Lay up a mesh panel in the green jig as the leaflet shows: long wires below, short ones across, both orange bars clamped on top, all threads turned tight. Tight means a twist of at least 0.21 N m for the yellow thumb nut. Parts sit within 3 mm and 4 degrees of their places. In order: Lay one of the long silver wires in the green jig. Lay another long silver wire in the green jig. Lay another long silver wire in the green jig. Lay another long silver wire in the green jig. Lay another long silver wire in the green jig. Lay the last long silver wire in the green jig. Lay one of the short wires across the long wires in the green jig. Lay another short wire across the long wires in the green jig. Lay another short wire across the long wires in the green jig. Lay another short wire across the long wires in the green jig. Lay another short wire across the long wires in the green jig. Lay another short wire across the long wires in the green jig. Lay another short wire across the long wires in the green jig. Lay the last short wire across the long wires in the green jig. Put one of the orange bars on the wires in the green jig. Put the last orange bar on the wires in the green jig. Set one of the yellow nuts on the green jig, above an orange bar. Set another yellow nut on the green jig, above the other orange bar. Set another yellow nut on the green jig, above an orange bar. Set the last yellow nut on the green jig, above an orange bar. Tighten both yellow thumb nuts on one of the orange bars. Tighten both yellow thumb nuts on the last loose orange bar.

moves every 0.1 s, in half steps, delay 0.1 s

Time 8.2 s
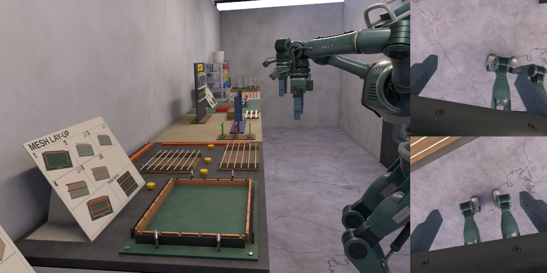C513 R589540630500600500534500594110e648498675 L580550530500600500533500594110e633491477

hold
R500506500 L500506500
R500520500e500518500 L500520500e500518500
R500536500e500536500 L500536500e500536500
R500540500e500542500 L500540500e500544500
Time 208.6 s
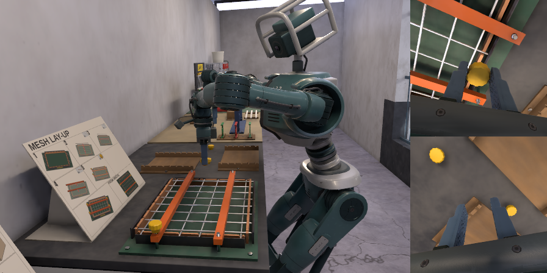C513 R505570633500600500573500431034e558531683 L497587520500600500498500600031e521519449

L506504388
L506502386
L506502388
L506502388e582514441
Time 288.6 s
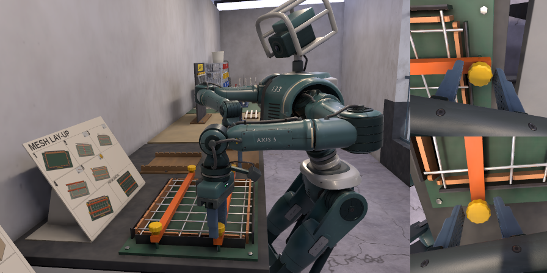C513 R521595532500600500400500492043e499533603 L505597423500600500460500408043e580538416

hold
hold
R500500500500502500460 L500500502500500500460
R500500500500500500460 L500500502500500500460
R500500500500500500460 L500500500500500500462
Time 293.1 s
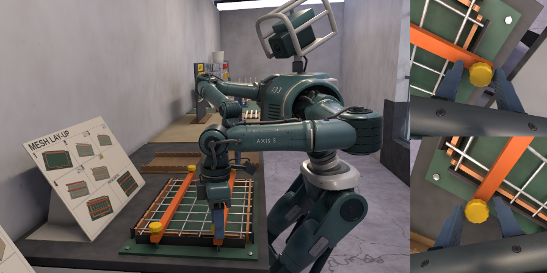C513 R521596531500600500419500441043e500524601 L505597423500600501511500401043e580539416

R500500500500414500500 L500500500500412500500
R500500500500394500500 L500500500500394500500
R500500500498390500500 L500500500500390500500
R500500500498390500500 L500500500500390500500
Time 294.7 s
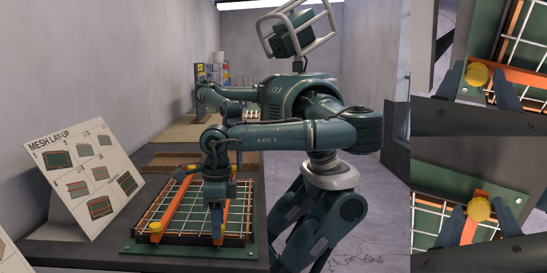C513 R521596531500600500584500555043e499532603 L505597423500600499493501600043e580538416

R500500500500388500500 L500500500502388500500
R500500500500388500500e500498502 L500500500500390500500
R498500500498388500500 L500500500500390498500
R500500500500390500500 L500500500502390500500
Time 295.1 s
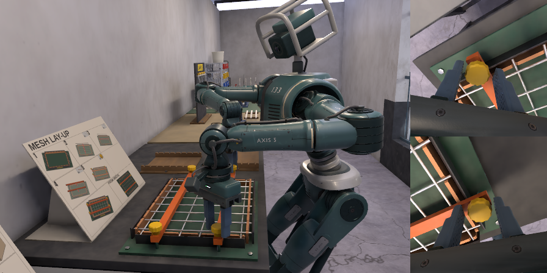C513 R521596531500600500516500599043e499532603 L505597423500600499422501562043e580539416

R500500500500390500500 L500500500502388500500
R500500500500390500500 L500500500500390500500
R500500500500390500500 L500500500500388500500
R500500500500390500500 L500500500500390500500
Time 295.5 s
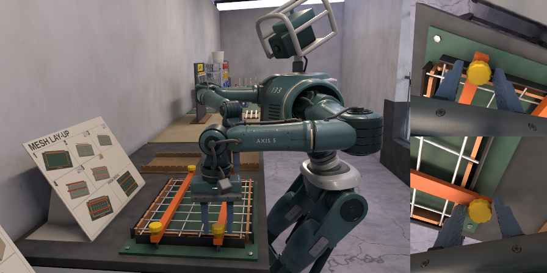C513 R521596531500600500439500579043e499533603 L505597423501600500401501484043e580539416

R500500500500390500500 L500500500502392500500
R500500500500390500500 L500500500502390500500
R500500500500398500500 L500498500500396500500
R500500500500434500500 L500500500500434500500
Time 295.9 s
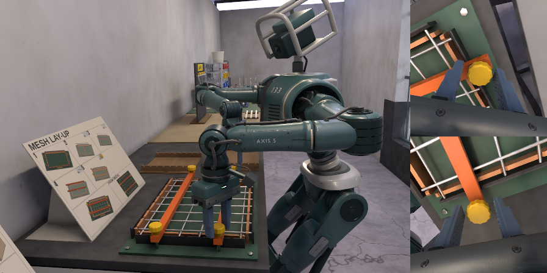C513 R521596531500600500400500510043e499534603 L505597423500600501444501417043e580539416

hold
L500500500500496500500
hold
R500500500500500500460 L500500500500500500460
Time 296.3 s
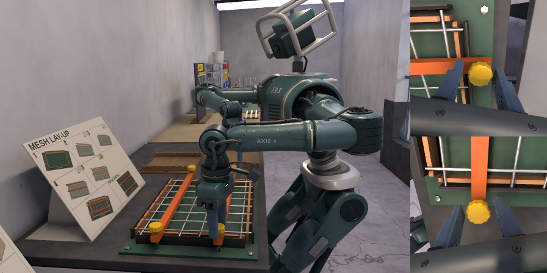C513 R521596531500600500400500491043e499534603 L505597423500600501461501408043e580539416

R500500500500500500460 L500500500500502500460
R500500500500500500460 L500500500500502500460
L500500502500500500466
hold
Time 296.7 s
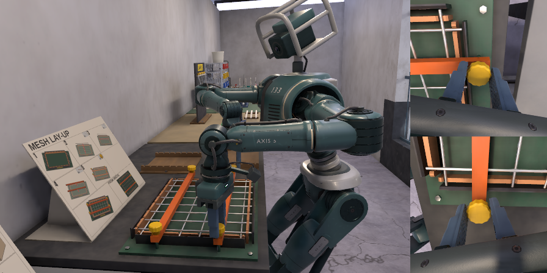C513 R521596531500600500400500490031e499534603 L505597422500600500460500408031e580539416

hold
R498500500500526500500 L501500502500526500500
R498500500500568500500 L501500502500568500500
R498500500500600500500 L501500502500600500500
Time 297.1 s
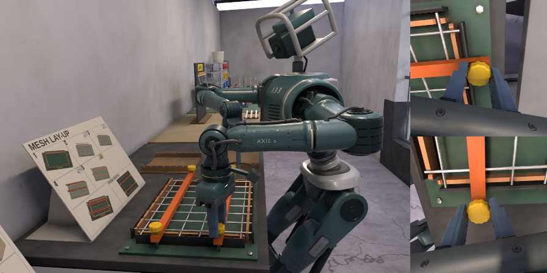C513 R521596531500600500401500513031e499534603 L505597422500600500441500419031e580539416

R500500500500610500500e500492500 L501500502500612500500
R500500500500610500500 L501500502498612500500
R500500500500610500500 L500500502498610500500
R500500500500610500500 L500500502500610500500
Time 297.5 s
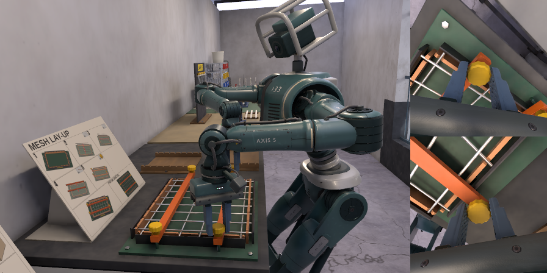C513 R521596532500600500443500582031e499533603 L505597422501600500401501488031e580538416

R502500499500608500500 L500500502500612500500
R502500499502610500500e501488494 L500500502500612500500
R502500499500610500500 L500500502500610500500
R503500497500610500500 L500500502500610500500
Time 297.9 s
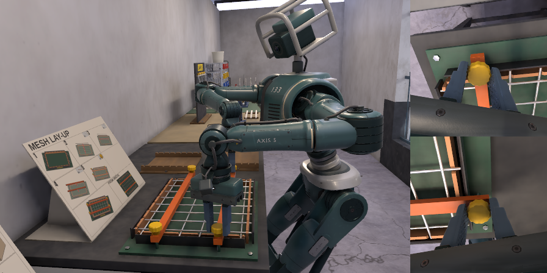C513 R521596532500600500520500598031e499532603 L505597422501600500423501564031e580538416

R503500497500610500500 L498500501500614500500
R501500496500610500500 L497500503500612502500
R501500494500610500500 L497500503498610501500
R501500494500610500500 L497500503498612500500
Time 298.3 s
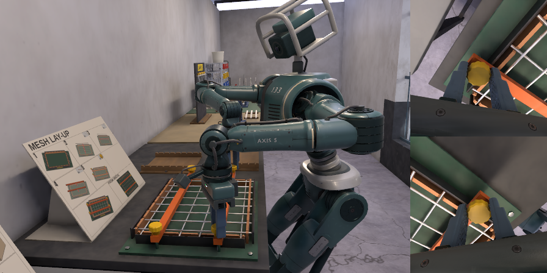C513 R521596532500600500580500560031e499531603 L505597422500600500484500599031e580538416

R501500494500610500500 L497500503500614500500
R499500494498610500500 L497500503500612500500
R499500494498610500500 L497500503500610502500
R497500493498612500500 L497500505500612502500
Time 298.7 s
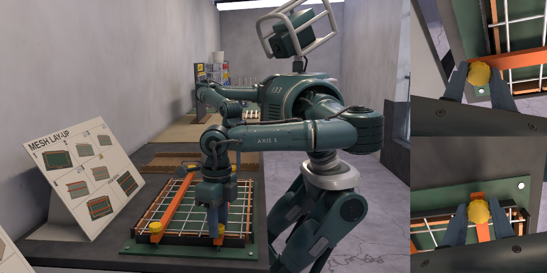C513 R521596532500600501596500473031e499530603 L505597422500600500569500572031e580538416

R497500493498612501500e500490498 L499500506500614502500
R497500493500610502500 L499500506500612502500
R497500495500612502500 L499500506500614502500
R495500495500610502500 L499500506500612502500
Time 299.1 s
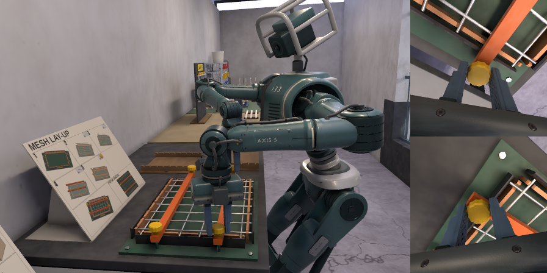C513 R521596532501600500545500411031e499529603 L505597422500600500600500497031e580538416

R495500495500610502500e503486495 L499500506500612500500
R495500497501610502500 L499500506500612500500
R495500497501612502500 L501500506500612500500
R495500497501610502500 L501500506500610500500
